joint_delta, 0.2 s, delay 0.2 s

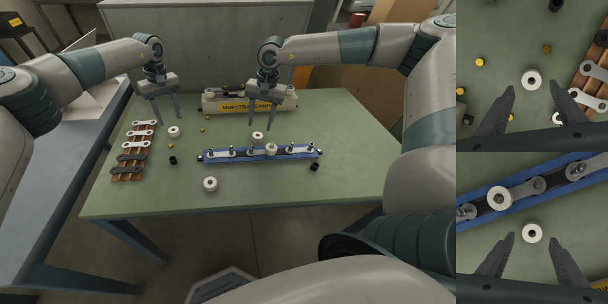R joints 109 53 -114 106 -81 79 -86, 584 -337 83, -1 0 -100, 70 71 0, 62. L joints 95 2 -99 52 -80 87 -116, 745 -14 85, -1 0 -100, -26 97 1, 63. Torso joints 670. Camera 130 -31 532, 61 -23 -75, -36 -93 0

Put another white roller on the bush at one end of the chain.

R491500498499491490503500 L500499499501498497501500
